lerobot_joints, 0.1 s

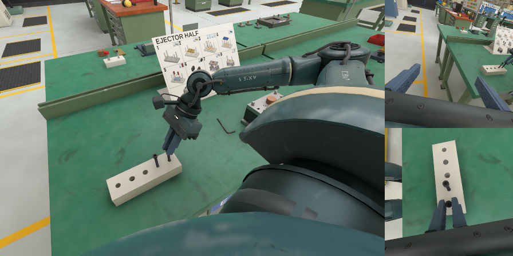R joints 71 82 -85 125 -77 56 -45, 357 -236 97, 9 52 -85, 99 -17 0, 12. L joints -30 30 76 133 -67 83 -35, 278 390 265, 79 -53 -32, -56 -83 0, 110. Torso joints 389. Base. Head -46 45. Camera 86 -58 499, 49 -50 -71, -72 -70 0
{"right_j1.pos": 71.1, "right_j2.pos": 81.9, "right_j3.pos": -84.5, "right_j4.pos": 124.6, "right_j5.pos": -77.1, "right_j6.pos": 56.4, "right_j7.pos": -45.4, "right_grip.pos": 11, "left_j1.pos": -30.2, "left_j2.pos": 30.4, "left_j3.pos": 75.8, "left_j4.pos": 133.1, "left_j5.pos": -66.6, "left_j6.pos": 82.8, "left_j7.pos": -35.3, "left_grip.pos": 100, "t1.pos": 388.9, "forward.pos": 0.0, "left.pos": 0.0, "turn_left.pos": 0.0, "pan.pos": -45.7, "tilt.pos": 45.1}

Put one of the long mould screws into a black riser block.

{"right_j1.pos": 72.2, "right_j2.pos": 82.3, "right_j3.pos": -83.5, "right_j4.pos": 125.1, "right_j5.pos": -76.1, "right_j6.pos": 57.9, "right_j7.pos": -44.8, "right_grip.pos": 0, "left_j1.pos": -30.2, "left_j2.pos": 30.4, "left_j3.pos": 75.8, "left_j4.pos": 133.1, "left_j5.pos": -66.5, "left_j6.pos": 82.9, "left_j7.pos": -35.4, "left_grip.pos": 100, "t1.pos": 388.9, "forward.pos": -0.2, "left.pos": -0.1, "turn_left.pos": 0.0, "pan.pos": -45.7, "tilt.pos": 45.1}
